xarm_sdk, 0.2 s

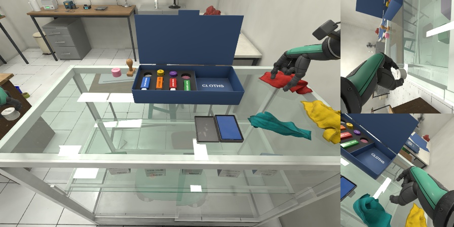R 515 -354 133, -2 14 -99, 99 13 0, 33, tips 15 14 125, 15 80 125, 7 43 74, -10 40 66, -21 39 59. L 439 510 72, 36 35 -87, -70 71 0, 17, tips 15 -24 124, 15 -69 125, 6 -44 64, -10 -42 57, -21 -41 52. Base. Head 0 44. Camera 94 0 414, 70 0 -71, 0 -100 0
right.set_servo_cartesian([514.9, -353.8, 133.2, -179.7, -8.0, 97.3])
right.set_gripper_position(288)
right.move_thumb(14.6, 14.0, 124.5)
right.move_index(14.6, 79.6, 125.3)
right.move_middle(6.6, 43.3, 74.4)
right.move_ring(-9.6, 40.0, 65.9)
right.move_little(-21.0, 39.0, 59.4)
left.set_servo_cartesian([438.5, 509.5, 71.7, -179.7, 30.0, -135.3])
left.set_gripper_position(154)
left.move_thumb(15.4, -24.2, 124.4)
left.move_index(14.5, -68.9, 125.5)
left.move_middle(6.3, -44.3, 63.5)
left.move_ring(-10.0, -41.7, 56.6)
left.move_little(-21.5, -40.8, 51.9)
base.move(0.0, 0.0, 0.0)
head.move(-0.1, 44.0)

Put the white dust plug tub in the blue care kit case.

right.set_servo_cartesian([515.1, -354.0, 133.1, -179.7, -8.0, 97.3])
right.move_thumb(14.7, 13.9, 124.5)
right.move_index(14.6, 79.7, 125.2)
right.move_middle(6.6, 43.3, 74.5)
right.move_ring(-9.7, 40.0, 66.0)
right.move_little(-20.4, 39.1, 58.9)
left.set_servo_cartesian([446.2, 496.2, 109.6, -179.7, 30.0, -135.5])
left.set_gripper_position(20)
left.move_thumb(16.2, -36.7, 121.5)
left.move_index(16.4, -56.0, 122.6)
left.move_middle(6.3, -44.7, 62.8)
left.move_ring(-10.1, -41.8, 56.3)
left.move_little(-20.9, -40.4, 52.4)
base.move(-0.2, 0.1, 0.0)
